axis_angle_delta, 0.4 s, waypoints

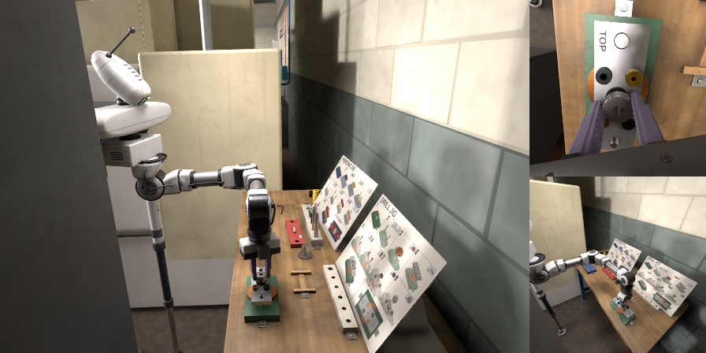R 738 -232 94, 0 1 -100, 82 57 0, 31. Camera 1011 -1083 699, -27 91 -32, 96 28 -3

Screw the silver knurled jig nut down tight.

position: 0.0 0.0 0.0; rotation: -0.01 0.01 -1.00 0.9; gripper: 4.6
